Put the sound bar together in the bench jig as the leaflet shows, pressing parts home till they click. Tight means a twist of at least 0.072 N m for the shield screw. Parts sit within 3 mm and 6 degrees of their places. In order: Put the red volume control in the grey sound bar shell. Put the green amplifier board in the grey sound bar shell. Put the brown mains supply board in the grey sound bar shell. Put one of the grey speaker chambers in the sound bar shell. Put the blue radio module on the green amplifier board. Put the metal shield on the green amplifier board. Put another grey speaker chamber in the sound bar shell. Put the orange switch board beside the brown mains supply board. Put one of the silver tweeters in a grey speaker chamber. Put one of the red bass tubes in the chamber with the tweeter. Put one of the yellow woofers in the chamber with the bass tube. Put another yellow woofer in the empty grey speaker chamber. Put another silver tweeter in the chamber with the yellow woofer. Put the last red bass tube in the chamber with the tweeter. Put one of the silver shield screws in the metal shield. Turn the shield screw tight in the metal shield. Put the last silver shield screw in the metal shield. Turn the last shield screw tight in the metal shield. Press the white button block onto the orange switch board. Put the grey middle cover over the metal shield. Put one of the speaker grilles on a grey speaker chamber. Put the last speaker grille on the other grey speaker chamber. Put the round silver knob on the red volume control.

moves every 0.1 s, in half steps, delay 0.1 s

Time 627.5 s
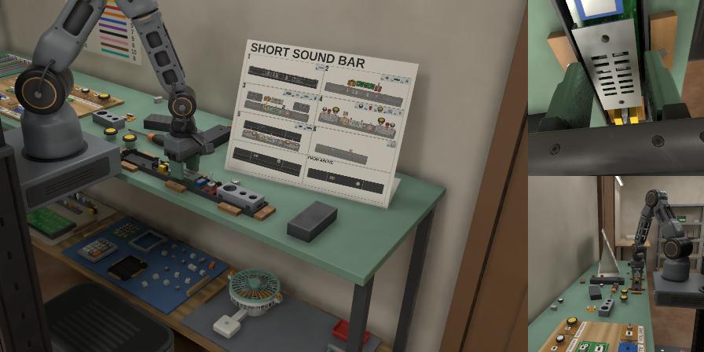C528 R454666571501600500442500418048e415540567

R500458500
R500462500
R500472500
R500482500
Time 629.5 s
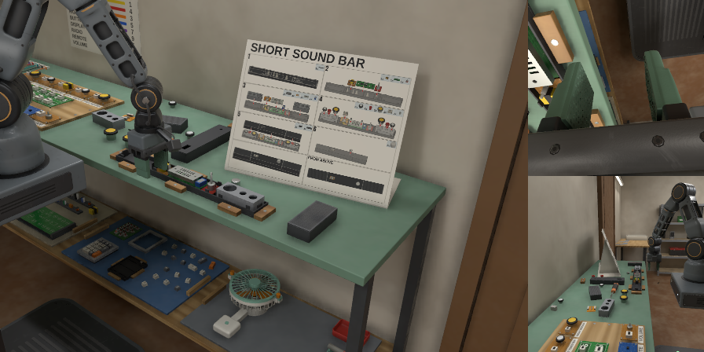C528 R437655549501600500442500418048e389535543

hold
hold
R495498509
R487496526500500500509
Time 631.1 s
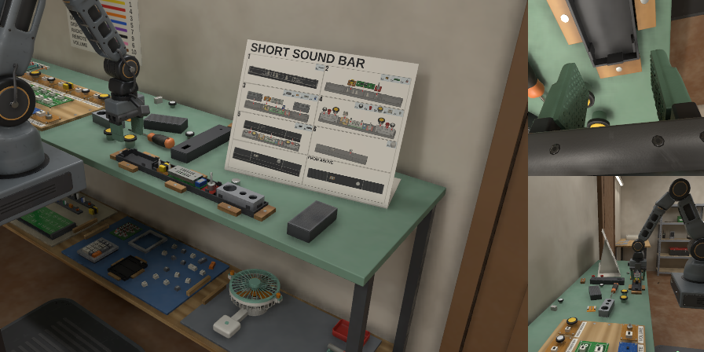C528 R409655603501600499439500421057e378535564

R449506602501502502500
R449506602501502502500
R449508602503504500500
R449508602
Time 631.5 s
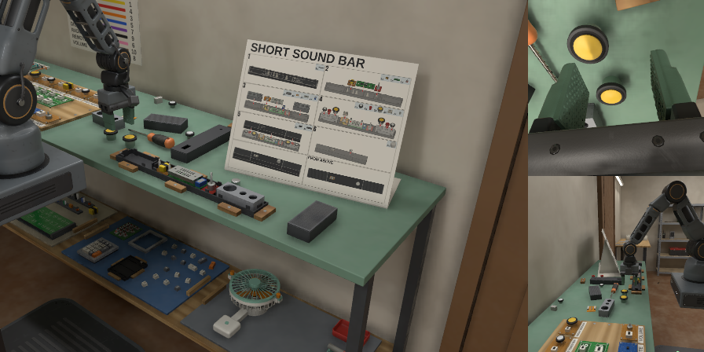C528 R397656624500600499438500422057e375539576

R449508602500502500500
R449510602500502500500
R450512601
R452512600501502502500
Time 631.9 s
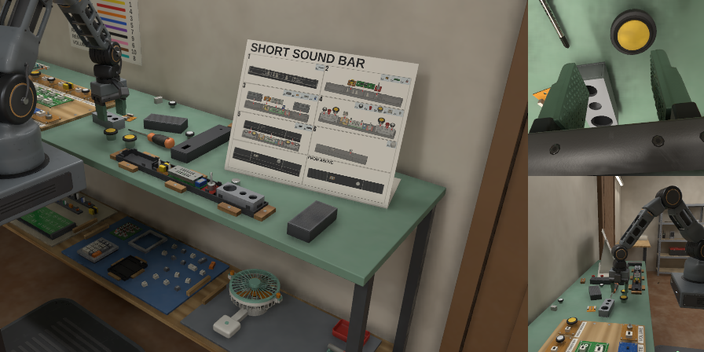C528 R387658643501600499436500423057e371546588

R455512592501504502500
R461512577
R474510554
R483508534
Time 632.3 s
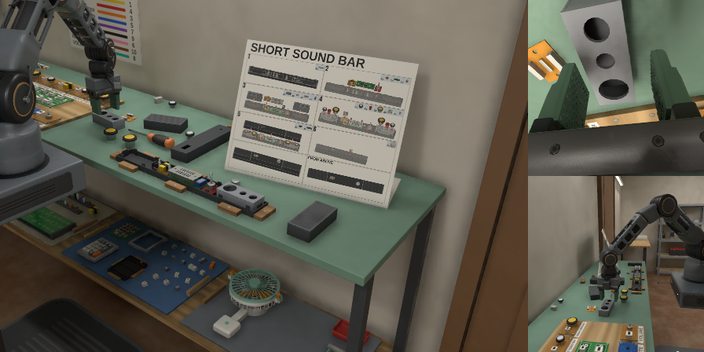C528 R377660662500600499435499424057e367555599

R492504516
hold
hold
hold
R504504499
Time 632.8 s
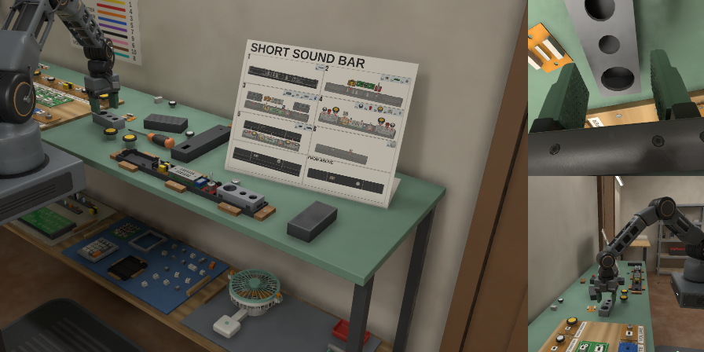C528 R375661667500600500435500424057e366558601

R508510497
R509518495
R509524495
R506528495
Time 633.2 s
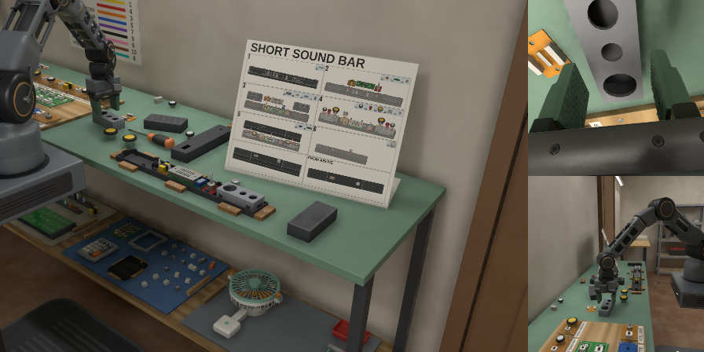C528 R376663666500600500435500424057e367559602

R505528496
R503520498
R502512499
hold
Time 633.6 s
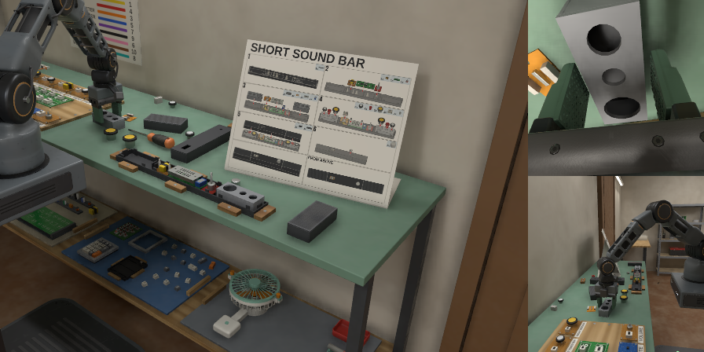C528 R378669665500600500435500424057e368562604

R498502501
hold
hold
hold
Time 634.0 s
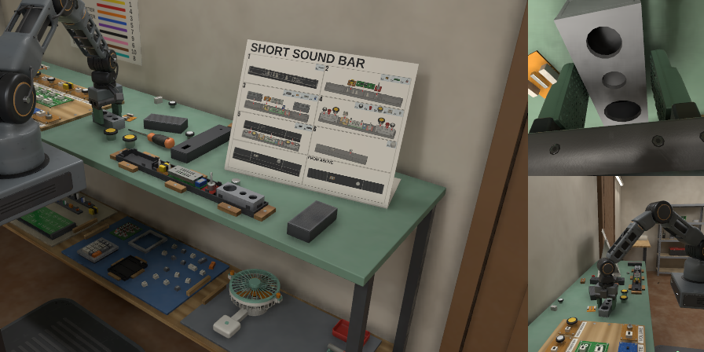C528 R377669666500600500435500424057e368562604

R500500500500502500460
R500500500500502500460
R502500499500500500460
hold
R500500500
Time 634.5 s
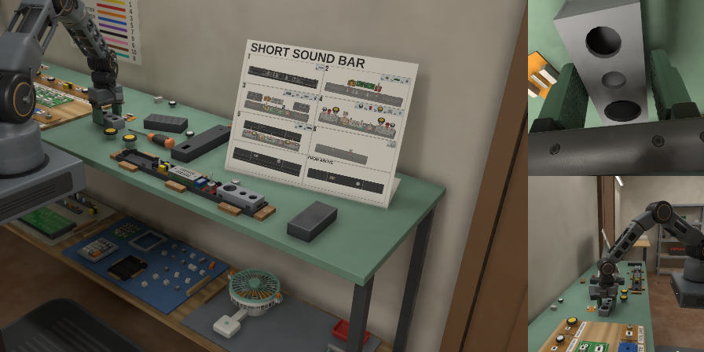C528 R377669666500600500434500425057e368562604

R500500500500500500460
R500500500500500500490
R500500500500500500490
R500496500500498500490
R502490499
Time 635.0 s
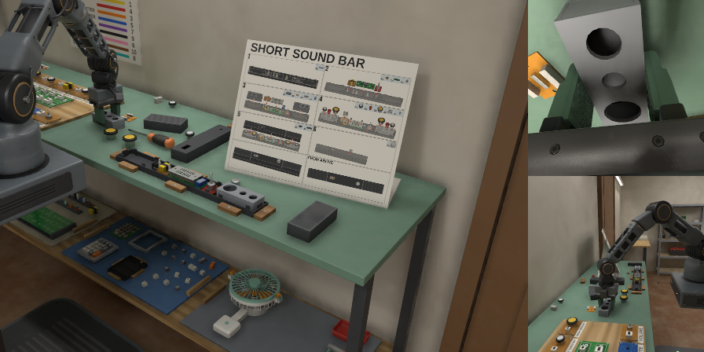C528 R378669666500600500434500425045e368562604

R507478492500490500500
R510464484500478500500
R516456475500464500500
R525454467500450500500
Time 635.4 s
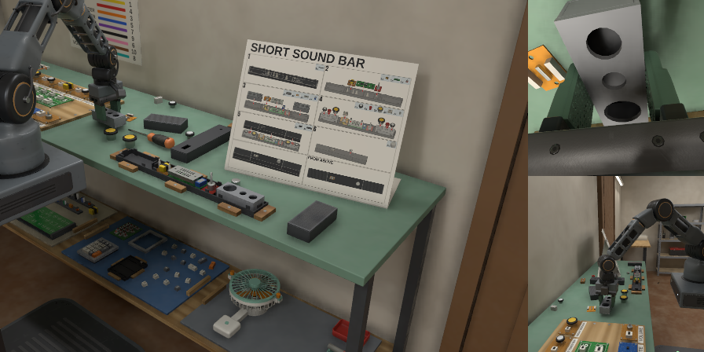C528 R379665664500600500441500419046e368559601

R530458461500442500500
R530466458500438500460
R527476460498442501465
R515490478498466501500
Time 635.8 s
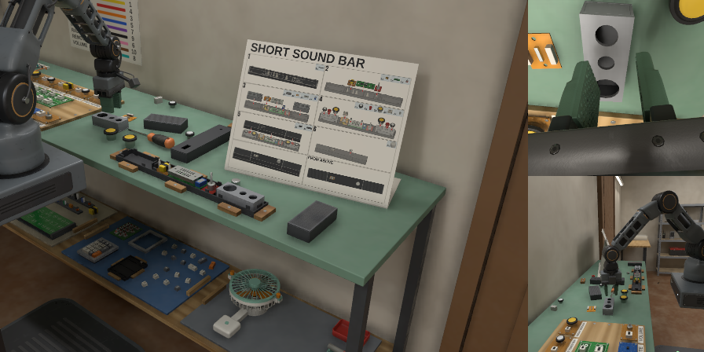C528 R385656656500600501478501402035e370551593

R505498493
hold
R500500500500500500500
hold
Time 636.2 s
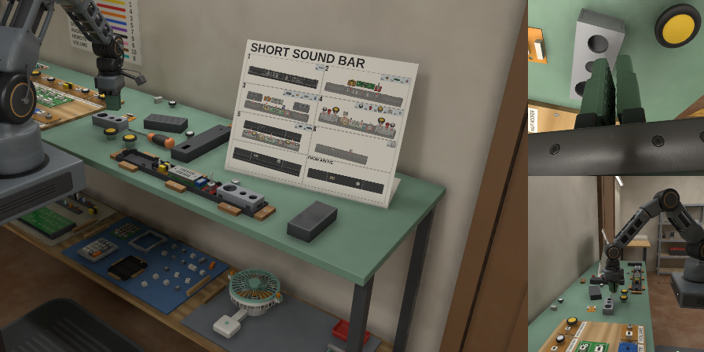C528 R387655653500600500493500400007e371549591

R497500505500506500500
R490500510500514500540
R482504522500528500540
R474510531500540500540
